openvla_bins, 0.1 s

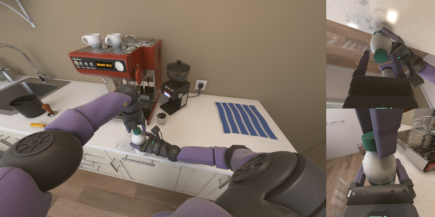R -118 138 502, -91 -25 34, 42 -60 68, 63. L -111 90 455, -1 75 66, 100 0 1, 51. Camera 543, 0 -75 -67

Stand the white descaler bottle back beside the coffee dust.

128 128 128 128 128 128 216 129 129 128 128 128 128 191
